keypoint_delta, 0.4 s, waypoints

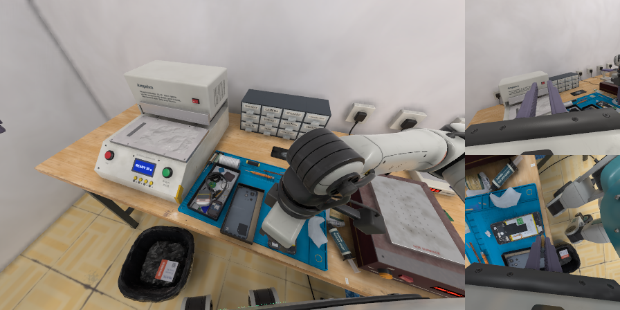R 102 393 122, -1 100 0, -64 0 -76, 9. L -370 133 195, 62 -1 79, 79 0 -62, 24. Base. Head -5 46. Camera 487, 0 72 70, 100 0 0

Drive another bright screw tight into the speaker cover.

R500504498493500494507500506 L500500499
